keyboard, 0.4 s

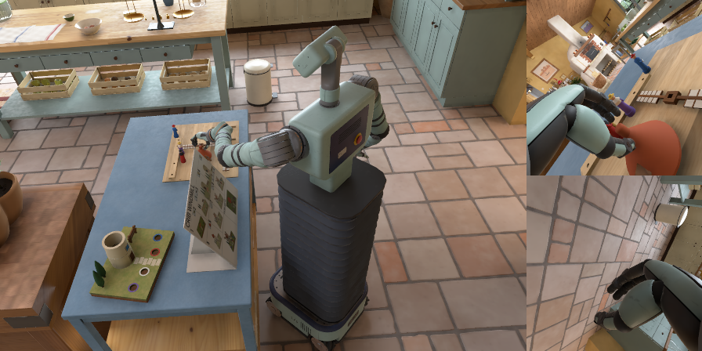R 470 1478 1691, 78 61 12, -41 36 84, 30, tips 13 18 105, 17 61 105, 4 60 106. L -379 1211 1514, -30 94 13, 87 33 -37, 36, tips 13 -15 104, 18 -64 105, 4 -64 105. Base. Camera 2134, -4 68 73, 100 6 0

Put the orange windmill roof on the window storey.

L> f4 x6 thumb 0 -5 0 index 0 5 0 middle 0 5 0
